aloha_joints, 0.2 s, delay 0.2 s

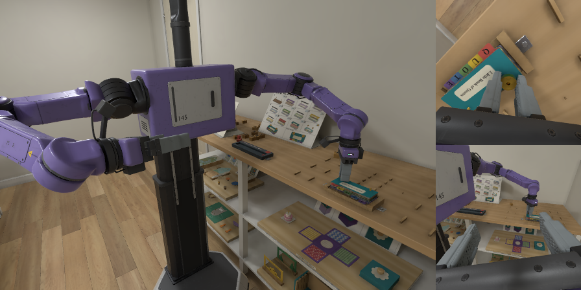R joints 141 89 30 117 150 86 -135, 371 -202 327, -18 98 -7, 95 19 23, 94. L joints 59 82 103 104 55 88 -143, 440 431 58, 0 0 -100, -64 77 0, 24. Torso joints 827. Base. Camera 864 -389 505, -79 50 -35, 55 84 -5
[1.033, 1.427, 1.799, 1.817, 0.964, 1.542, -2.502, 0.26, 2.468, 1.552, 0.520, 2.045, 2.623, 1.492, -2.364, 1.00, 0.827, 0.000, 0.000, 0.000]

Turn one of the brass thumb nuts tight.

[1.035, 1.423, 1.799, 1.808, 0.971, 1.549, -2.519, 0.36, 2.468, 1.552, 0.520, 2.045, 2.624, 1.492, -2.364, 1.00, 0.826, 0.000, 0.000, 0.000]
